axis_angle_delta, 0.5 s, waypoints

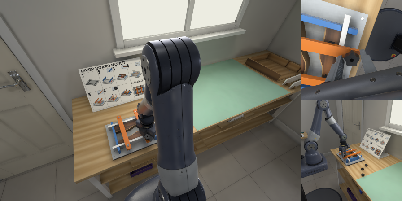R 370 -28 860, 0 0 -100, -87 -50 1, 39. Base. Camera 14 119 1524, 64 -30 -71, -42 -91 0

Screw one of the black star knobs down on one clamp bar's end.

position: 0.0 0.0 0.0; rotation: -0.01 0.00 -1.00 4.3; gripper: 0.0
base: 0.0 0.0 0.0
